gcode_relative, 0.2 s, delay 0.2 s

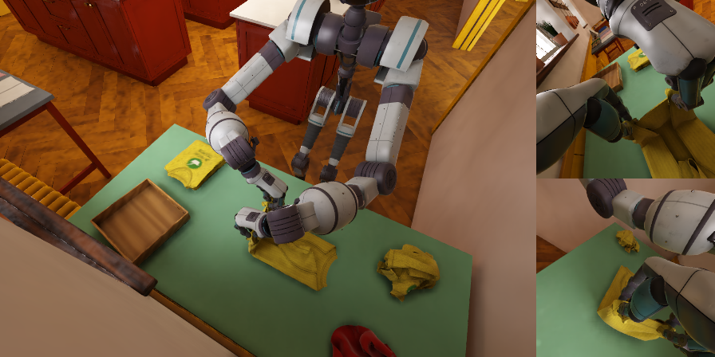R 696 3 165, 1 1 -100, 0 100 1, 0, tips 21 44 153, 30 64 155, 6 62 154. L 834 1 164, 0 0 -100, -1 100 0, 1, tips 21 -46 154, 30 -69 155, 6 -65 155. Base. Camera 1123 200 974, -51 -26 -82, -49 87 2

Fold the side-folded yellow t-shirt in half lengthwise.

T1 G91 G1 X0.4 Y26.4 Z0.5
T2 G91 G1 X0.0 Y26.4 Z1.2 A0.0 B0.0 C0.0 S0.0
